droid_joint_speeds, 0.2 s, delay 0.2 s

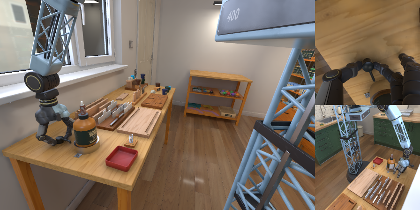R joints 35 82 10 72 -26 29 119, 703 -368 23, -3 -3 -100, -64 -77 4, 26, tips 0 -25 174, 30 95 176, 0 23 178, -30 95 176. Torso joints 816. Camera 319 220 454, -9 -92 -38, -100 7 7

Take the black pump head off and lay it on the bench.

[0.01, -0.26, -0.01, 0.25, 0.05, 0.01, -0.02, 0.71, 0.000, 0.015, 0.002, 0.000, 0.021, -0.018, 0.000, -0.024, 0.003, 0.000, 0.021, -0.018, 0.000]
